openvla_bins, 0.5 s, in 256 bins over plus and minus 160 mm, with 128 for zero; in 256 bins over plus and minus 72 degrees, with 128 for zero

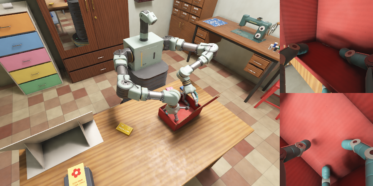R 233 152 1049, 19 54 82, -64 70 -31, 67, tips 0 -42 147, 36 20 146, -35 20 146. L 400 77 1103, 37 91 15, -84 26 48, 65, tips 0 37 146, 44 -21 146, -32 -18 146. Base. Camera 876, 1 -70 -71

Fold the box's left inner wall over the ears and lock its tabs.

122 77 72 129 132 133 244 128 114 128 142 133 128 113 136 120 117 110 94 134 135 131 211 128 156 128 143 119 128 110 117 128 128 128 128
